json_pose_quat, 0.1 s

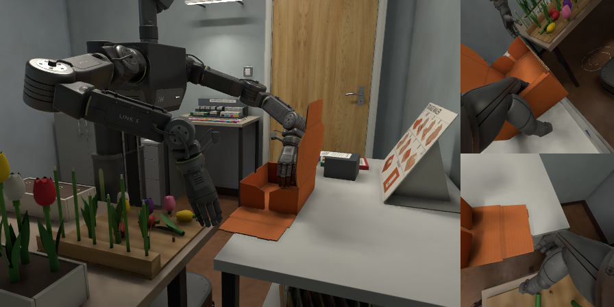R 429 -371 104, -12 58 -80, 62 -58 -52, 69, tips 13 -2 104, 18 80 106, 3 81 105, -11 82 102, -23 80 90. L 540 8 67, 1 6 -100, 7 100 6, 50, tips 13 -8 105, 17 -71 105, 3 -71 105, -10 -71 102, -24 -73 92. Base. Camera 723 -1075 413, -32 92 -23, 95 33 0
{"right": {"position": [0.429, -0.371, 0.104], "rotation": [0.312, -0.888, -0.334, -0.047], "gripper": 0.069, "thumb": [0.013, -0.002, 0.104], "index": [0.018, 0.080, 0.106], "middle": [0.003, 0.081, 0.105], "ring": [-0.011, 0.082, 0.102], "little": [-0.023, 0.080, 0.090]}, "left": {"position": [0.540, 0.008, 0.067], "rotation": [0.002, 0.034, 0.999, 0.032], "gripper": 0.050, "thumb": [0.013, -0.008, 0.105], "index": [0.017, -0.071, 0.105], "middle": [0.003, -0.071, 0.105], "ring": [-0.010, -0.071, 0.102], "little": [-0.024, -0.073, 0.092]}, "base": [0.000, 0.000, 0.000]}

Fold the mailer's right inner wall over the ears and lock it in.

{"right": {"position": [0.427, -0.374, 0.078], "rotation": [0.312, -0.890, -0.330, -0.048], "little": [-0.023, 0.082, 0.090]}, "left": {"position": [0.540, 0.009, 0.062], "rotation": [0.002, 0.034, 0.999, 0.039], "gripper": 0.053, "index": [0.017, -0.075, 0.105], "middle": [0.003, -0.072, 0.106], "little": [-0.024, -0.072, 0.092]}}
